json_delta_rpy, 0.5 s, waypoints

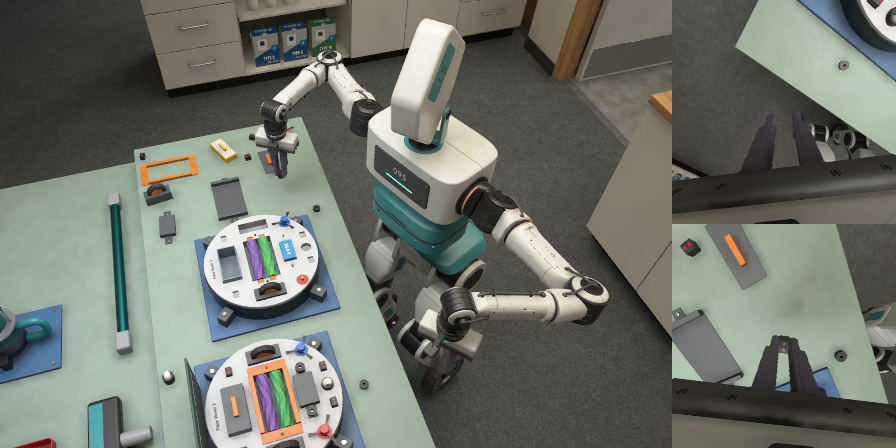R 233 -450 104, -1 0 -100, -55 84 0, 15. L 382 399 208, 0 0 -100, 32 -95 0, 25. Base. Camera 948 705 1440, -41 -50 -77, -77 64 -1

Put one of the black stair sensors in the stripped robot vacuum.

{"right": {"position": {"x": 87.2, "y": 137.8, "z": 43.0}, "rotation": {"roll": 0.3, "pitch": -0.3, "yaw": 13.4}, "grip": 0.00}, "left": {"position": {"x": 0.1, "y": 0.1, "z": 0.1}, "rotation": {"roll": -0.1, "pitch": -0.1, "yaw": 0.0}}, "base": {"forward": 0.1, "left": 0.0, "turn_left": 0.0}}
